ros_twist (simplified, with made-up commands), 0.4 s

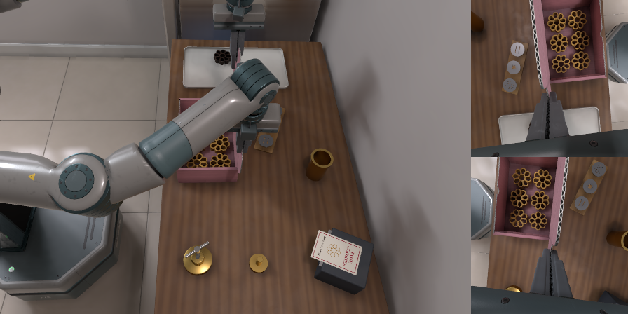R 782 -143 211, 0 14 -99, 100 -3 0, 2. L 781 147 208, 0 -14 -99, -100 -4 0, 2. Base. Camera 695 -633 949, 8 53 -85, 100 -5 6

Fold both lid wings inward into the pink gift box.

right_twist: {linear: {x: -0.023, y: 0.006, z: -0.002}, angular: {x: -0.06, y: -0.01, z: -0.68}}
right_gripper: {position: 0.004}
left_twist: {linear: {x: -0.020, y: -0.004, z: -0.002}, angular: {x: 0.04, y: 0.01, z: 0.67}}
left_gripper: {position: 0.004}
cmd_vel: {linear: {x: 0.000, y: 0.000}, angular: {z: 0.000}}
